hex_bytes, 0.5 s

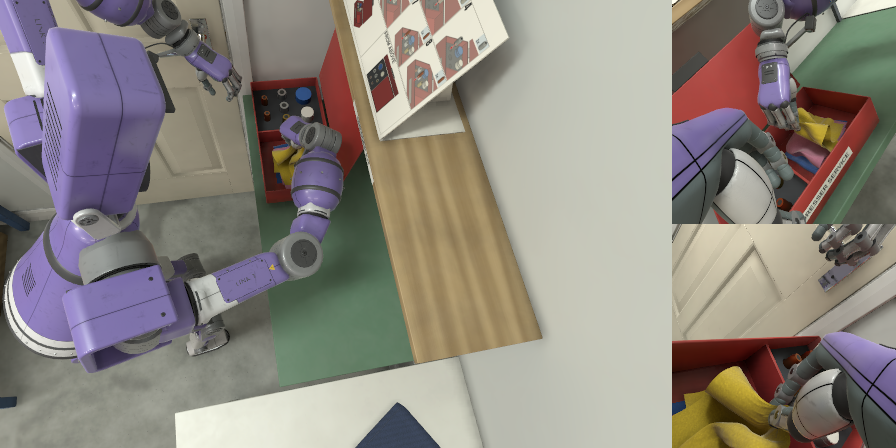R -9 1006 624, 9 98 20, -71 -7 70, 0, tips 18 46 123, 23 58 126, 6 48 124, -13 47 122. L -208 901 699, 5 100 -1, -96 5 26, 31, tips 15 -24 124, 21 -69 125, 4 -70 125, -13 -70 122. Base. Camera 1113, 10 93 36, 99 -11 0

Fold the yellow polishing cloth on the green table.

7DD82C84E7F0832887FFF800800800800800800800800800800800800800800800800800800ACD800800800800800800800800800800800800800800800
